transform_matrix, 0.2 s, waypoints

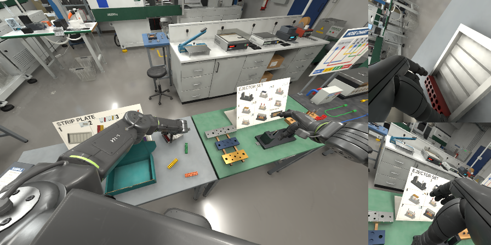R 498 -273 354, 29 22 -93, 96 -6 28, 81, tips 13 -10 103, 18 89 104, 3 90 105, -11 90 102, -24 88 86. L 550 239 21, -29 26 -92, -66 -76 -1, 60, tips 13 10 103, 13 -89 104, 5 -36 62, -9 -34 56, -18 -33 50. Base. Head 14 50. Camera 129 17 725, 62 15 -77, 24 -97 0
right matrix: -0.008 0.957 0.290 0.498 0.974 -0.059 0.219 -0.273 0.227 0.285 -0.931 0.354; gripper: 0.081; thumb: 0.013 -0.010 0.103; index: 0.018 0.089 0.104; middle: 0.003 0.090 0.105; ring: -0.011 0.090 0.102; little: -0.024 0.088 0.086
left matrix: 0.698 -0.655 -0.289 0.550 -0.602 -0.756 0.258 0.239 -0.387 -0.006 -0.922 0.021; gripper: 0.060; thumb: 0.013 0.010 0.103; index: 0.013 -0.089 0.104; middle: 0.005 -0.036 0.062; ring: -0.009 -0.034 0.056; little: -0.018 -0.033 0.050
base: 0.000 0.000 0.000
head: 0.237 0.874

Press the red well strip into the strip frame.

right matrix: -0.008 0.957 0.291 0.498 0.974 -0.058 0.218 -0.273 0.226 0.285 -0.932 0.354
left matrix: 0.728 -0.655 -0.203 0.550 -0.630 -0.756 0.179 0.240 -0.270 -0.002 -0.963 0.029; thumb: 0.013 0.010 0.104; index: 0.013 -0.089 0.103; middle: 0.005 -0.037 0.061; ring: -0.009 -0.034 0.055
